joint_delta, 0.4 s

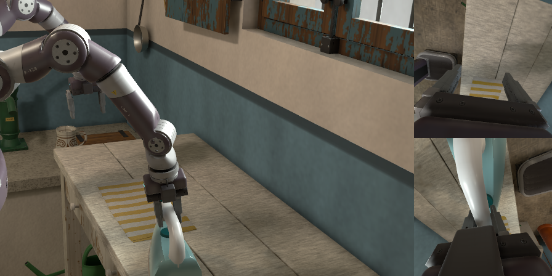R joints 20 27 28 87 17 32 67, 490 -307 155, 16 11 -98, -97 20 -14, 34. L joints 27 26 20 86 0 42 -116, 472 393 219, 10 5 -99, 100 0 10, 94. Torso joints 742. Camera 26 -1421 795, 42 84 -34, 90 -43 5

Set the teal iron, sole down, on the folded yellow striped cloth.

R380484495522479483625490 L501500501501501499498500
